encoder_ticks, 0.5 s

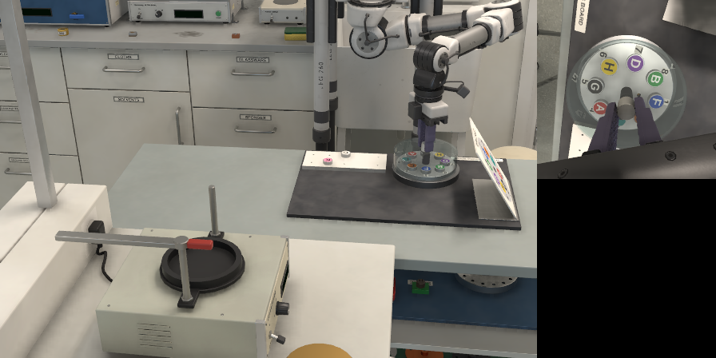R joints -85 102 85 122 77 89 24, 614 158 91, -1 1 -100, 88 47 0, 22. Torso joints 623. Camera 2354 97 909, -87 -17 -47, -17 98 -4
1084,3206,3016,3432,2930,3055,2326,22,623

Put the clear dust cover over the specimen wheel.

1084,3205,3017,3431,2931,3055,2328,40,622
